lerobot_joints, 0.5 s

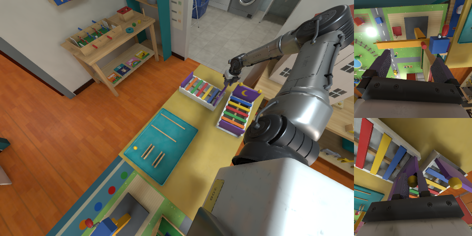R joints 17 104 -72 88 -66 37 21, 209 -720 161, 0 0 -100, -72 -70 0, 22. L joints 12 78 -10 134 -99 94 29, 349 383 328, 8 -5 -100, -28 -96 2, 94. Torso joints 427. Base. Head -57 64. Camera 194 -51 795, 24 -36 -90, -84 -55 0
{"right_j1.pos": 16.6, "right_j2.pos": 103.5, "right_j3.pos": -72.4, "right_j4.pos": 87.9, "right_j5.pos": -65.7, "right_j6.pos": 37.5, "right_j7.pos": 20.8, "right_grip.pos": 23, "left_j1.pos": 11.5, "left_j2.pos": 77.9, "left_j3.pos": -9.7, "left_j4.pos": 133.9, "left_j5.pos": -98.7, "left_j6.pos": 94.3, "left_j7.pos": 29.1, "left_grip.pos": 100, "t1.pos": 427.5, "forward.pos": 0.0, "left.pos": 0.0, "turn_left.pos": 0.0, "pan.pos": -56.9, "tilt.pos": 64.4}

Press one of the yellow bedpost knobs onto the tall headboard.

{"right_j1.pos": 16.6, "right_j2.pos": 103.5, "right_j3.pos": -72.4, "right_j4.pos": 87.7, "right_j5.pos": -65.6, "right_j6.pos": 37.5, "right_j7.pos": 20.7, "right_grip.pos": 40, "left_j1.pos": 11.6, "left_j2.pos": 77.9, "left_j3.pos": -9.7, "left_j4.pos": 133.9, "left_j5.pos": -98.7, "left_j6.pos": 94.4, "left_j7.pos": 29.1, "left_grip.pos": 100, "t1.pos": 427.7, "forward.pos": 0.1, "left.pos": 0.0, "turn_left.pos": 0.0, "pan.pos": -56.8, "tilt.pos": 64.4}
